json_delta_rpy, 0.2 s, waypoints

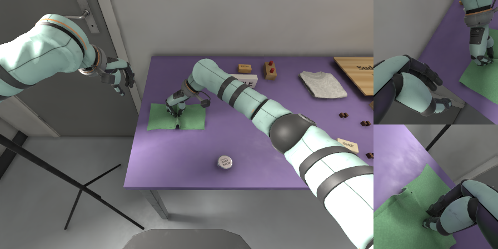R 566 41 14, 0 0 -100, -2 100 0, 0, tips 13 29 105, 18 41 105, 6 42 106. L 525 175 181, 0 0 -100, -94 35 0, 24, tips 13 -21 104, 18 -58 105, 3 -58 105. Base. Head 0 45. Camera 152 1 515, 59 0 -81, 0 -100 0

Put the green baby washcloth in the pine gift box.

{"right": {"position": {"x": -1.0, "y": -0.3, "z": -3.8}, "rotation": {"roll": 0.1, "pitch": 0.1, "yaw": 0.1}, "thumb": {"thumb_x": 3.4, "thumb_y": 29.0, "thumb_z": -13.1}, "index": {"index_x": -3.1, "index_y": -17.4, "index_z": -8.9}, "middle": {"middle_x": -1.5, "middle_y": -9.5, "middle_z": -4.8}}, "left": {"position": {"x": 0.3, "y": 0.1, "z": -0.2}, "thumb": {"thumb_x": -0.1, "thumb_y": -0.1, "thumb_z": 0.0}, "index": {"index_x": -0.4, "index_y": -0.9, "index_z": -0.1}, "middle": {"middle_x": 0.0, "middle_y": -0.1, "middle_z": 0.0}}, "base": {"forward": 0.0, "left": 0.2, "turn_left": 0.0}, "head": {"pan": 0.1, "tilt": 0.0}}
